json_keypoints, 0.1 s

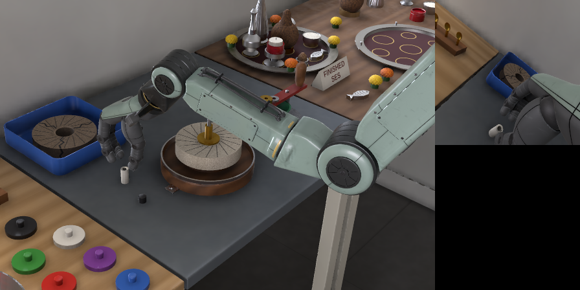R 425 -559 59, 0 0 -100, 33 -94 0, 30, tips 19 32 148, 30 81 150, 9 81 149, -14 48 80. Base. Camera 871 519 854, -44 -71 -55, -86 50 4
{"arm": {"points": [425.0, -558.5, 179.3, 416.6, -535.1, 59.2, 433.1, -582.4, 59.3], "thumb": [19.1, 31.8, 148.4], "index": [30.4, 81.0, 149.9], "middle": [8.6, 80.9, 149.3], "ring": [-13.6, 48.2, 79.6]}, "base": [0.0, 0.0, 0.000]}

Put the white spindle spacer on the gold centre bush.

{"arm": {"points": [424.4, -557.7, 174.5, 416.1, -534.4, 54.5, 432.5, -581.5, 54.6], "thumb": [19.2, 31.7, 148.4], "ring": [-13.6, 48.2, 79.7]}, "base": [0.1, 0.0, 0.000]}
